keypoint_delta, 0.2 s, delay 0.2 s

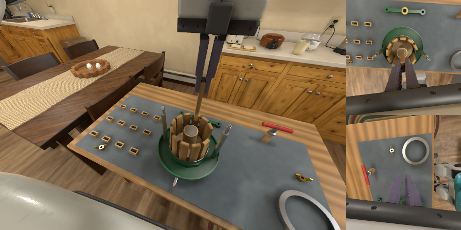R 406 207 118, 0 100 0, -62 0 -79, 12. L 74 168 264, 0 100 0, 98 1 -19, 10. Base. Head 17 46. Camera 521, 0 72 70, 100 0 0

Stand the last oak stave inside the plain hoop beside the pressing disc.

R500501500501499499501499499 L548549464492500497514500501
